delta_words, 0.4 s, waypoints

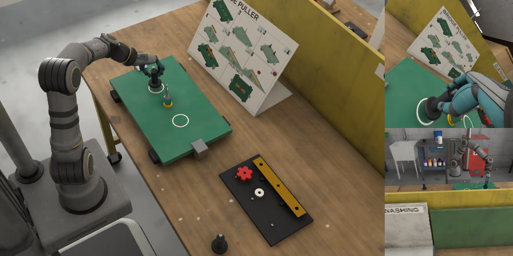R -135 1061 1055, 21 98 3, 96 -22 16, 18, tips 13 23 104, 18 53 105, 4 54 105. Base. Camera 1176, 0 79 61, 100 0 0

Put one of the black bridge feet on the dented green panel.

R right 2 down 19 tipaway 2 tipright 1 close 14t500510498i500495498m499497499 B500500500
